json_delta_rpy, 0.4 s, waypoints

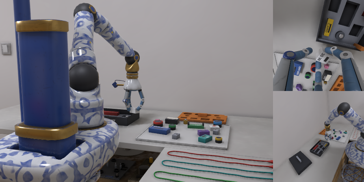R 492 -29 97, -2 0 -100, 95 -32 -2, 41, tips 0 -27 146, 25 14 147, -25 14 147. Base. Camera -862 -522 401, 93 32 -15, 33 -94 -1

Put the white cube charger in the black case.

{"arm": {"position": {"x": 75.2, "y": 57.8, "z": -10.0}, "rotation": {"roll": 0.2, "pitch": -0.6, "yaw": 12.3}, "grip": 0.18, "thumb": {"thumb_x": 0.0, "thumb_y": -0.4, "thumb_z": 0.1}, "index": {"index_x": -6.0, "index_y": -1.0, "index_z": -1.9}, "middle": {"middle_x": 6.0, "middle_y": -1.0, "middle_z": -2.0}}, "base": {"forward": 0.5, "left": -0.4, "turn_left": 0.0}}
